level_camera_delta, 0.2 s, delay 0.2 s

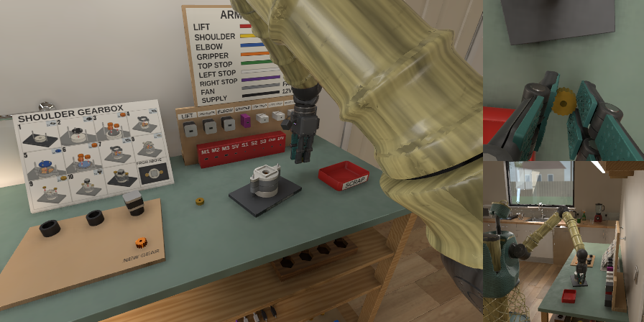R 187 358 699, 0 100 -1, -25 1 97, 21. Camera 1263, -2 47 88, 100 3 0

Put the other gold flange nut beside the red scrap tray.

R500556499501501500494
